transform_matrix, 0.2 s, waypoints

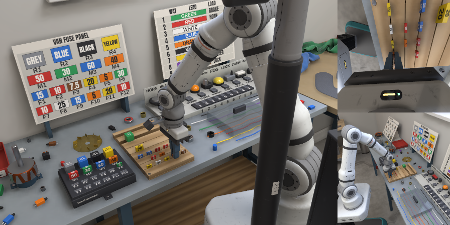R 366 253 34, -1 0 -100, 94 34 -1, 5. Camera -521 417 725, 85 -14 -50, -20 -98 -5
matrix: -0.341 0.940 -0.008 0.366 0.940 0.341 -0.002 0.253 0.000 -0.008 -1.000 0.034; gripper: 0.005

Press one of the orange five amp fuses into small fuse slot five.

matrix: -0.341 0.940 -0.008 0.366 0.940 0.341 -0.003 0.253 0.000 -0.009 -1.000 0.034; gripper: 0.000
